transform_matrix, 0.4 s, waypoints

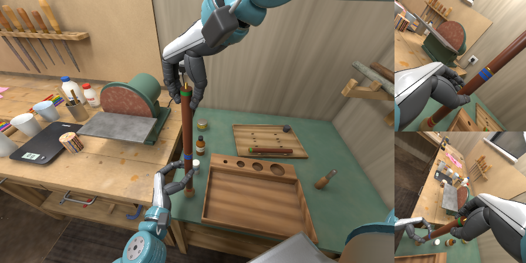R 391 -110 429, 1 2 -100, 88 48 2, 19, tips 15 26 124, 21 62 125, 4 59 126. L 394 -101 184, 34 -94 -8, -94 -34 0, 19, tips 15 -27 124, 23 -60 126, 3 -62 125. Base. Head -22 44. Camera 133 -31 599, 67 -27 -69, -38 -93 0
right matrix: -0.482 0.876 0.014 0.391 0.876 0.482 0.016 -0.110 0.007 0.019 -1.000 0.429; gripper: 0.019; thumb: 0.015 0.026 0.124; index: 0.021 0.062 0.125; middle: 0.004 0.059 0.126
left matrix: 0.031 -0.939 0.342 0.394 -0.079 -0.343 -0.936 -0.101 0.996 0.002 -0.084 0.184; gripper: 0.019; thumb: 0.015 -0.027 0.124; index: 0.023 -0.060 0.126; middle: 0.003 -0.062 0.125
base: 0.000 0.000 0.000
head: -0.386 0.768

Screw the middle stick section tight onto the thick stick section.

right matrix: -0.457 0.889 0.014 0.392 0.889 0.457 0.016 -0.111 0.008 0.019 -1.000 0.429; gripper: 0.000; thumb: 0.018 0.053 0.115; index: 0.020 0.043 0.119; middle: 0.005 0.051 0.121
left matrix: 0.026 -0.939 0.344 0.395 -0.084 -0.345 -0.935 -0.100 0.996 -0.004 -0.088 0.182; gripper: 0.004; thumb: 0.015 -0.067 0.106; index: 0.019 -0.033 0.112; middle: 0.005 -0.049 0.119
